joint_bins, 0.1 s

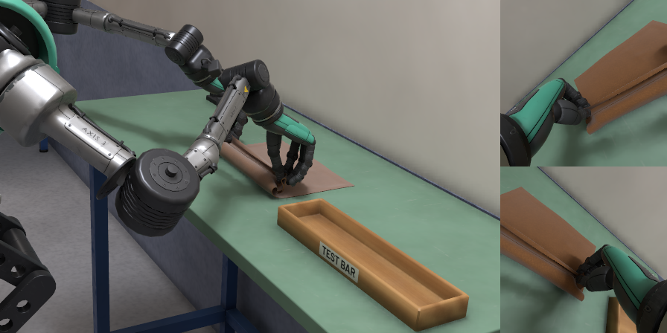R joints 52 40 -44 104 34 -82 43, 572 -171 892, -1 0 -100, 100 0 -1, 0, tips 16 40 125, 23 52 126, 4 49 126, -12 47 122, -28 49 109. L joints 88 33 -89 97 47 -71 71, 580 60 894, 0 -1 -100, -100 0 0, 0, tips 16 -40 125, 21 -54 127, 4 -49 126, -13 -47 122, -27 -49 109. Torso joints 237. Base. Camera -148 -1313 1427, 46 81 -36, 88 -48 5

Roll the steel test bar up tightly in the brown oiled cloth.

125 130 128 131 127 129 130 0 128 128 128 128 128 128 128 128 128 128 128 128 128 128 128 126 129 127 130 126 128 130 0 128 128 128 128 128 128 128 128 128 128 128 128 128 128 128 128 128 128 128
